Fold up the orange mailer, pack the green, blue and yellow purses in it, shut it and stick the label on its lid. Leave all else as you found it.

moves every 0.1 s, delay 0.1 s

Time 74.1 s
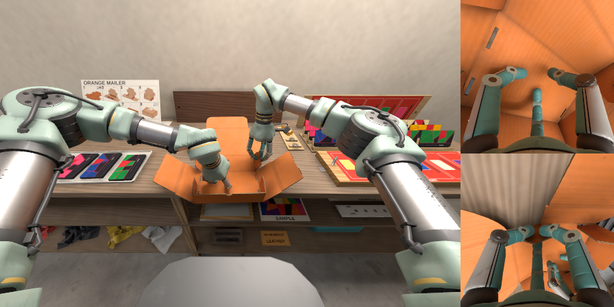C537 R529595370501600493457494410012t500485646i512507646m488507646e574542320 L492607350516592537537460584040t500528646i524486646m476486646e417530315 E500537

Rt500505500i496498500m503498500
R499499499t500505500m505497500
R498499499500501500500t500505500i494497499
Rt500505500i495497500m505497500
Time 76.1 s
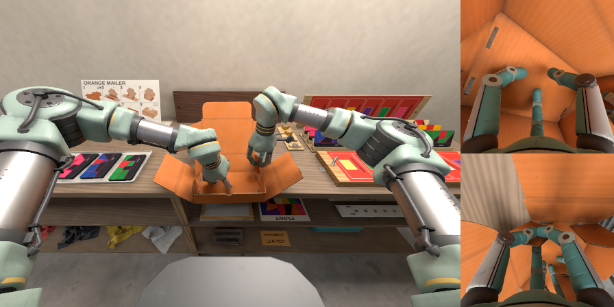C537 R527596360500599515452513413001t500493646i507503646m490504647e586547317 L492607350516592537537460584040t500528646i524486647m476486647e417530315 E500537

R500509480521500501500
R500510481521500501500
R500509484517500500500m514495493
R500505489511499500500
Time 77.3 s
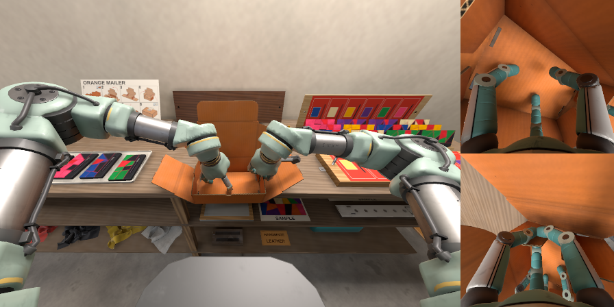C538 R527600353498588547452540422000t500493645i506502645m491504647e597553312 L491602348515592536537461585073t500533646i538475648m455468650e417528314 E500537

R500505495502501499500t499529478i465481463 L494441495503513500500i493507498m514513498
R500505496t500529477 L486455495506525500500i490509498m519517498
R500504497501500499500 L480469496509535501500i493506499m515513499
L477475496510540501500
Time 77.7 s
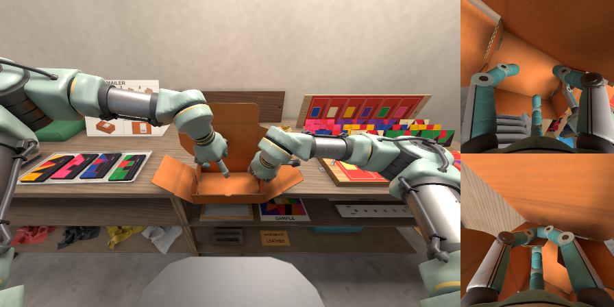C538 R527601352498587549451542424000t500495645i505503645m492504646e596554312 L489584347521591536550458576064t500537646i535480647m463477647e412518308 E500537

R500502499 L477477496511542501500
L477477496511543501500
Rm538479461 L476478496511543501500
L473480496512543500500
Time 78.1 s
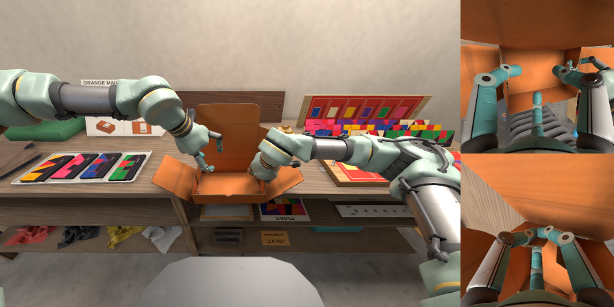C538 R527602352498587550451543424000t500495645i505503645m492504646e597554312 L482577346537587533578452539058t500537646i532481647m468481647e398520301 E500537

L466486495514542499500
L459492495516541498500
L453497494518540497500
L451498495519540497500
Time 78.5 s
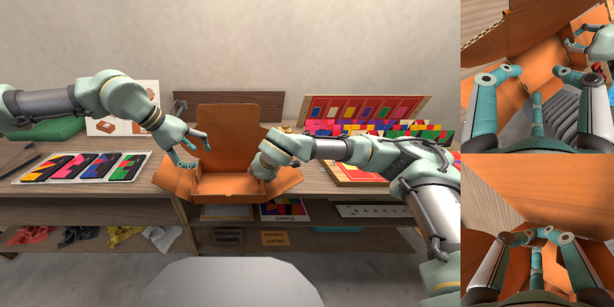C538 R527602352498587550451543424000t500495645i505503645m491504646e597554312 L472572345551582526585449492058t500537646i532482647m468481647e384526293 E500537

L451498495519540497500
L451498495519540497500
L452498495519541497500e481521480
L452500494520540496500e485518483
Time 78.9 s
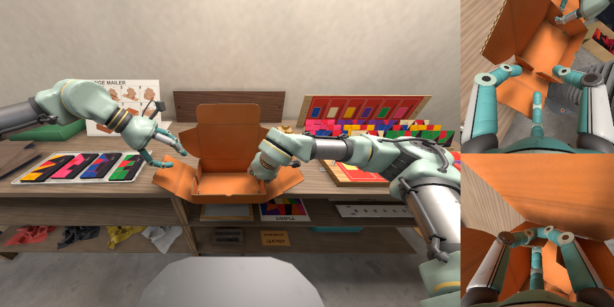C538 R527602352498587550451543424000t500495645i505503645m491504646e597554312 L456572343564575516570452447058t500537646i532482647m468481647e372537283 E500537

L453504490520535496500e485515480
L454511484519528495500
L456523475519517493500
L459534469517507490500
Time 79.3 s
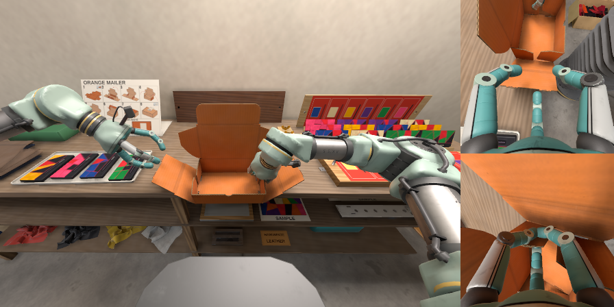C538 R527601352498587550451543424000t500495645i505503645m491504646e597554312 L440574340572569506541464416058t500537646i532482647m468481647e366542275 E500537

L467547470514501485500
L477552476509499483500
L487540486505499487500
L495522493503499493500
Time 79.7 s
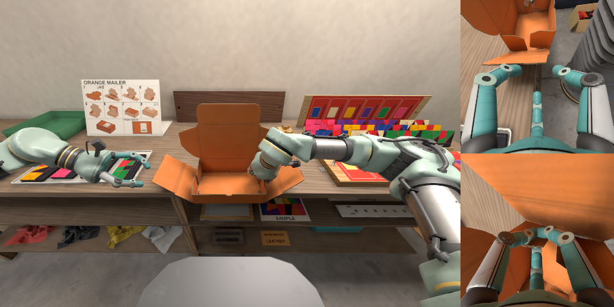C537 R527601352499587550451543424000t500495645i505503645m491504646e598554313 L430588331583555513534471410058t500537646i532482647m468481647e358553258 E500537

hold
hold
hold
hold
hold
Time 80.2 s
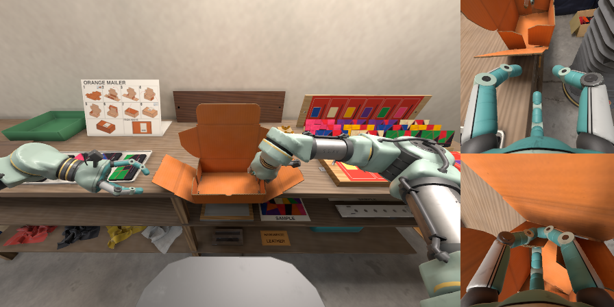C537 R527601352498587550452543424000t500495645i505503645m491504646e597554312 L429592330585551515533472410058t500537646i532482647m468481647e357556255 E500537

hold
L502497499
hold
hold
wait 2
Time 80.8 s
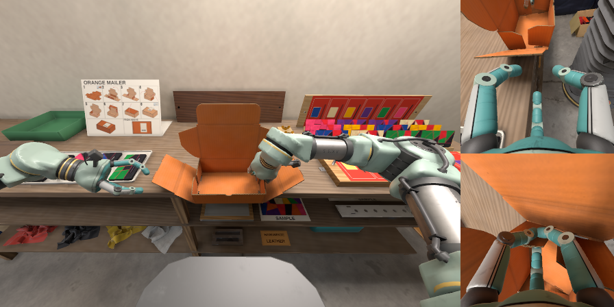C537 R527601352498587550452543424000t500495645i505503645m491504646e597554312 L429591330584551515533472410058t500537646i532482647m468481647e357556255 E500537

L514510499503503500500t500509500i507496500m493496499
L527519500506505500500t500516500i514492500m486492499
L539513500510507499500
L543497500511506497500
L543485499513506496500
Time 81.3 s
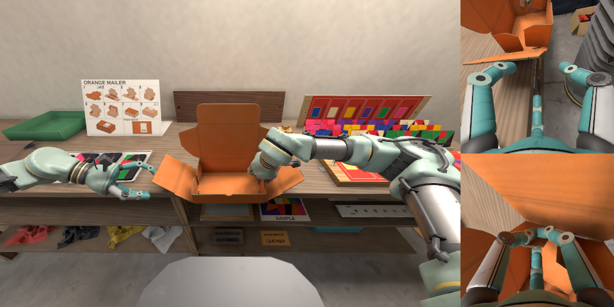C537 R527601352499587550452543424000t500495645i505503645m491504646e597554312 L436596330585550514529476407083t500550646i542476647m458476646e358557258 E500537

L543483499513507494500e506499519
L540489500512508493500e507502520
L536495501511508493500e509513521
L533500502511507493500e509529518
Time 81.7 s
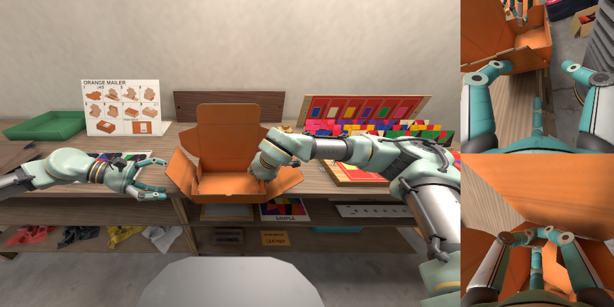C537 R527601352498587550452543424000t500495645i505503645m491504646e597554312 L449591330589543514521489403089t500553646i545474647m454474646e360558263 E500537

L532504502512506494500e509536515
L531508502513503496500e510534514
L528508501512496500500e506521507
L525506499510488503500e501504501
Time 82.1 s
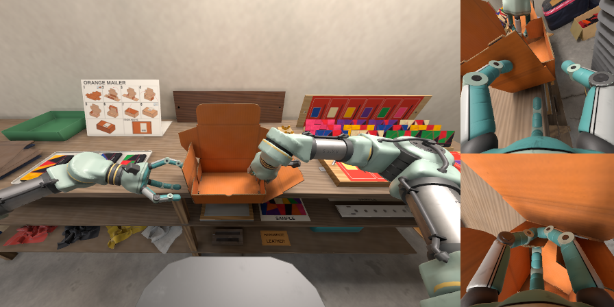C537 R527602352498587550452543424000t500495645i505503645m491504646e597554312 L460592331593535512513500401089t500553646i546473647m454474646e363567268 E500537

L519503499509483505500
L514501499508481505500
L510500500507484504500
L508498499506488502500
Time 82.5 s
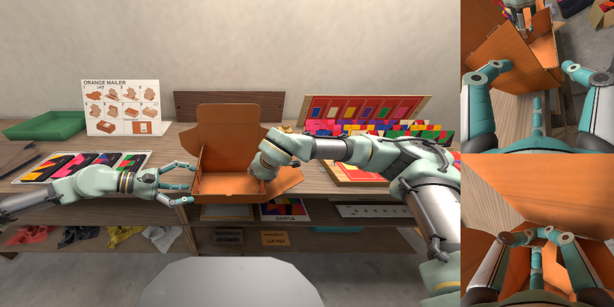C537 R527601352499587550451543424000t500495645i505503645m491504646e597554313 L466595332588537530528512405090t500553646i546474646m454474646e362566268 E500537

L508499498504490502500
L507499498504491502500
L508500499504489503500
L509500501505488503500
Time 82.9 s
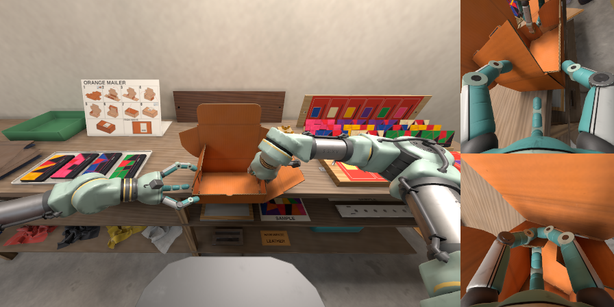C537 R527602352499587550451543424000t500495645i505503645m491504646e597554312 L468595332582537544539519410090t500553646i546473646m454474646e362563268 E500537

L510500503505487505500
L513502505505490508500e513526518
L515504506503493512500i501501501
L518507506502496515500
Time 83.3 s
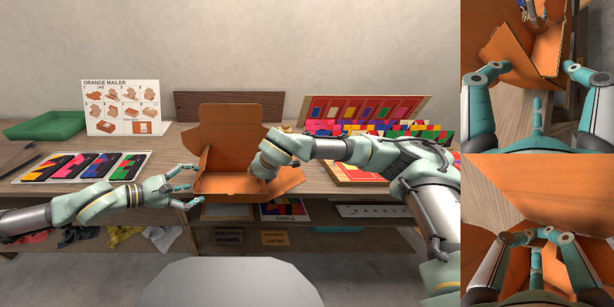C537 R527602352499587550451543424000t500495645i504503645m491503646e597554313 L471595333574537555549526417090t500553646i545472646m454474646e364571270 E500537

L516507505501497514500t500500501i502502501
L511505503500498510500
L506503502i500503500
Li501502500m502501501
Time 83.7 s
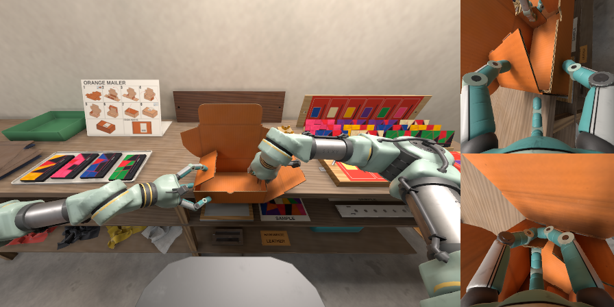C537 R527602352499587550451543424000t500495645i505503645m491503646e597554312 L475597334567546559548534419092t500554647i547472647m454474646e369574279 E500537

Lt500495499i495504499m507504500
Lt500494499i493505500m509505500
Lt500494500
Lt500493500i492506500m506504500
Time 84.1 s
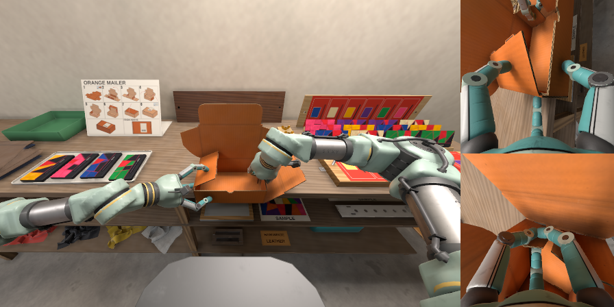C537 R527602352499587550451543424000t500495645i505503645m491503646e597554312 L476597334566547559548534419086t500552647i546472646m459477646e370574280 E500537

Lt500492499i492506499m505503499
Lt500494500i493505500m503502500
Lt500497500i495503500m501500500
Lt500499500i496502500m500499500
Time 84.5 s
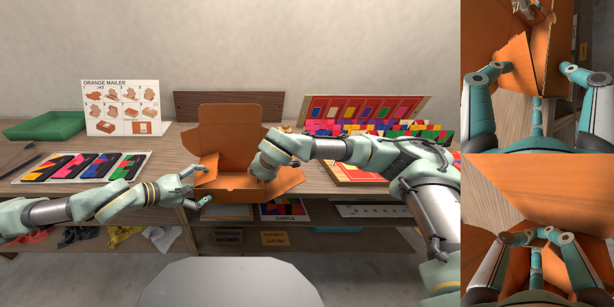C537 R527602352499587550451543424000t500495645i505503645m491503646e597554312 L476598335566547559548534419078t500548646i544474647m463479646e370574280 E500537

hold
Li497501500m499499500
Lt500499500
L501500500t500495499i491504499m504503499
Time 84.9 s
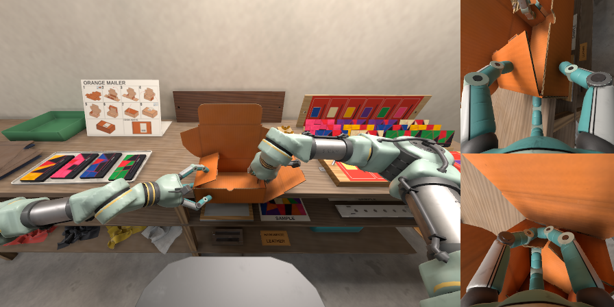C537 R527602352499587550451543424000t500495645i505503645m491503646e597554313 L476598335565547559548535419080t500549647i544474647m462478646e370574280 E500537

L503500501
L505500502499501502500t500494499i489505499m506504499
L505502501498503507500t500494500
L505503501497505512500
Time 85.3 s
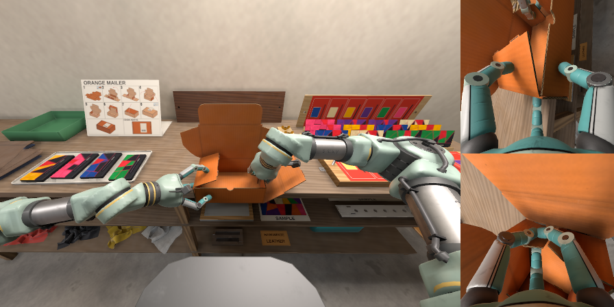C537 R527602352499587550451543424000t500495645i505503645m491503646e597554313 L476598335565548559548535419077t500547646i542475646m463478646e370574281 E500537

L504504500495506515500i493503500m507504500
L503505499494506516500i495504500
L502505499494506515500
L502505498494506515500
